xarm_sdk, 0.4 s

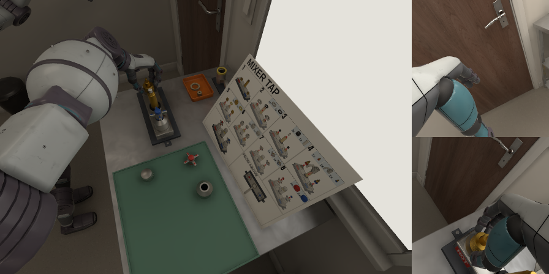R 727 -5 74, 0 -1 -100, 90 44 0, 41, tips 21 27 153, 34 88 155, 9 89 154. L 705 475 205, 0 0 -100, -100 0 0, 119, tips 22 14 152, 30 -130 154, 6 -130 154. Base. Camera 691 -611 618, 23 47 -85, 91 -41 2
right.set_servo_cartesian([726.8, -4.8, 74.4, -179.9, 0.7, 116.2])
right.set_gripper_position(293)
right.move_thumb(21.3, 27.1, 153.1)
right.move_index(34.2, 88.4, 154.8)
right.move_middle(8.8, 88.6, 154.3)
left.set_servo_cartesian([705.0, 475.3, 205.4, -180.0, -0.1, -90.0])
left.set_gripper_position(850)
left.move_thumb(21.5, 13.7, 151.9)
left.move_index(29.9, -129.7, 153.6)
left.move_middle(5.8, -130.2, 154.5)
base.move(0.0, 0.0, 0.0)

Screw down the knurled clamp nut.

right.set_servo_cartesian([728.4, -5.8, 74.4, -180.5, -0.1, 147.9])
right.set_gripper_position(295)
right.move_thumb(21.3, 26.5, 153.1)
right.move_index(33.2, 88.5, 154.8)
left.set_servo_cartesian([705.5, 475.5, 204.8, -180.1, 0.0, -90.0])
